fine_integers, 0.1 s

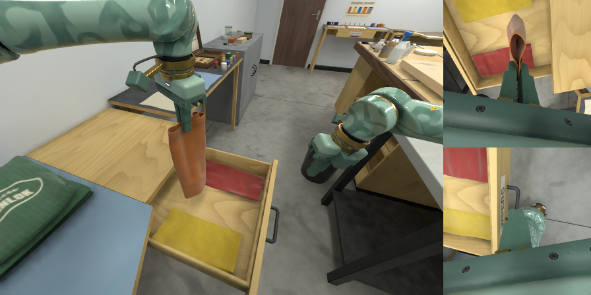R 465 -281 926, 8 21 -97, -7 -97 -22, 0. L 512 66 1067, 2 3 -100, 75 66 4, 4. Base. Head -3 43. Camera 184 -5 1296, 73 -4 -68, -5 -100 0
46549,-28104,92564,-29228,1209,-1044,0,51231,6582,106706,12900,28580,587,378,0,0,0,-531,7499

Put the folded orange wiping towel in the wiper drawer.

46586,-28232,91703,-29032,1847,-1102,38,51947,7622,106050,11249,29241,766,491,-1,-1,0,-557,7503
